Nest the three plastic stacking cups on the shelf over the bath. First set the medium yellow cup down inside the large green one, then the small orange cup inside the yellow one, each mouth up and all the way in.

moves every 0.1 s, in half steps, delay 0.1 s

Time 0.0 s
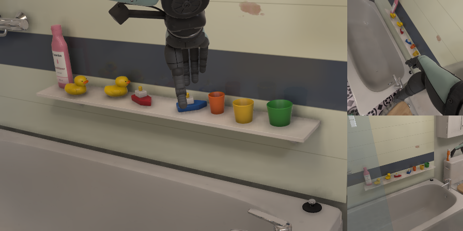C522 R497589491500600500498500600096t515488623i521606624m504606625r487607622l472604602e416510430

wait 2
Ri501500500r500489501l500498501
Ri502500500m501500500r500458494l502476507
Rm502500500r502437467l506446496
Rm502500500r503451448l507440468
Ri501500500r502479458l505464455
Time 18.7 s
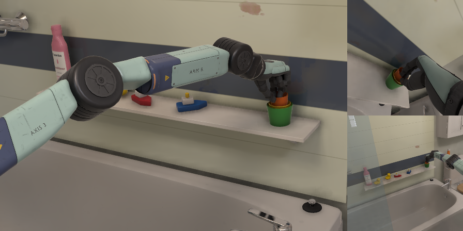C522 R554635590526594522564466569001t515538624i524553625m506555625r490543556l478542551e454586494

hold
hold
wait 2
R500500500502500498500t500505498i499498499m500498499
Rt499500500i500499500m500499500e493496505
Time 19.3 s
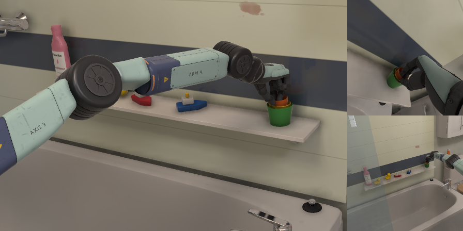C522 R554636589526594522564466569001t515538624i524553625m506555625r490543556l478542551e454586494

Rt500498500i500502500m500502500
Rt500496500i500504500m500504500
Rt500490500i500512500m500511500r500499502l500499501
Rt500478500i500520500m500522500r501496503l501498505
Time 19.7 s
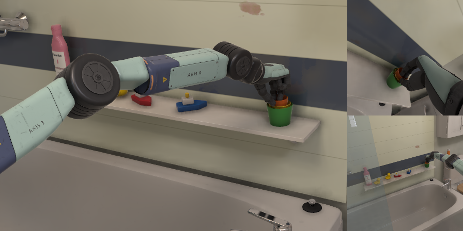C522 R554636589527594523564465568006t515536624i524555625m506558625r490543556l478542551e453585494

R500492500t500478500i500524500m500522500r500499505l500499503
R500480500t500485500r500499504l501498505
R496460497i500508500m500506500r500501505l500500503
R493442491
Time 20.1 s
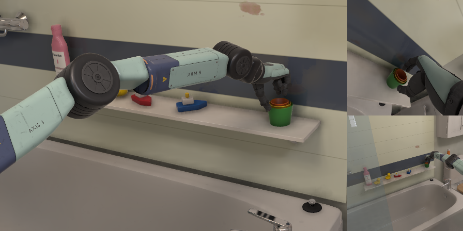C522 R554635590527594523564465568053t515513624i524580625m507581625r490541560l478540555e453585494

R478426476502500502500r500500503l500500502
R462420459501500504500
R446426444501500506500r500500502
R439440437r500499501
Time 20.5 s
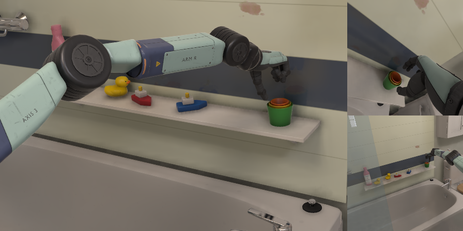C522 R551625587526594524564465568057t515511624i524582625m507583625r490541565l478540558e449573494

R443458442499500506500l501500501
R451470451
R463480464l501499501
R474486475
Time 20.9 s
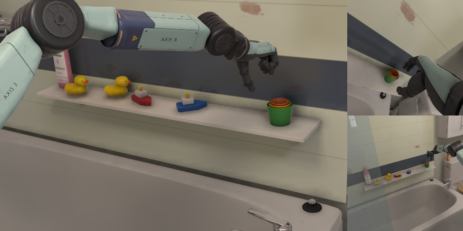C522 R542617577524594524565466568057t515511624i524582625m507583625r490540566l479540559e441553488

R484492485
hold
hold
hold
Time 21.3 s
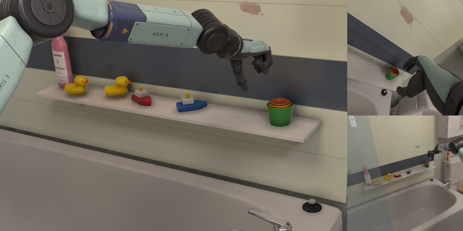C522 R539615574523594524565467568057t515511624i524582625m507583625r490540566l479539560e439547486

hold
hold
hold
hold
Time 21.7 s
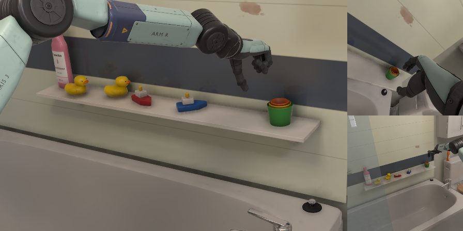C522 R539615574523594524565467568057t515511624i524582625m507583625r490540566l479539560e439547486

hold
hold
hold
hold
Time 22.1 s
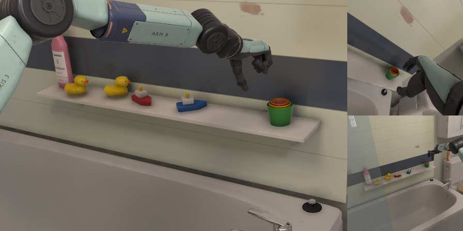C522 R539615574523594524565467568057t515511624i524582625m507583625r490540566l479539560e439547486

done
